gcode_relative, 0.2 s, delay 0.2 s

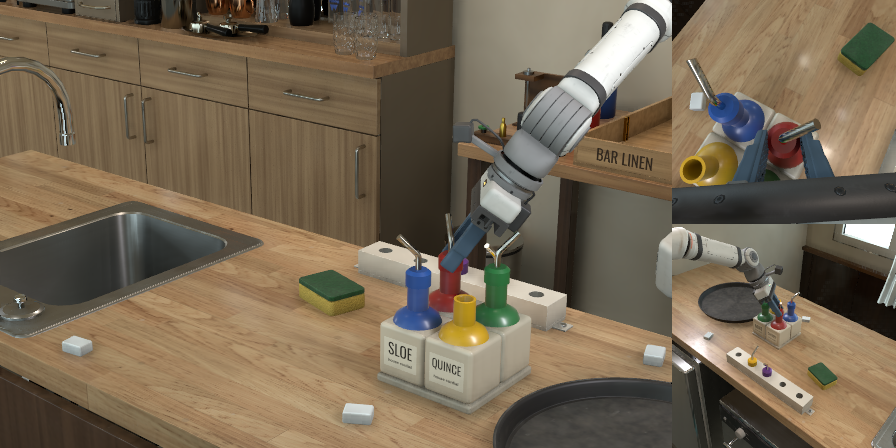R 728 -213 153, 25 -50 -83, -89 -45 0, 31. Base. Camera 1950 439 693, -78 -53 -34, -56 83 -1

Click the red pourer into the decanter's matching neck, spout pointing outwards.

G91 G1 X0.0 Y0.0 Z0.0 A0.0 B0.0 C0.0 S47.1
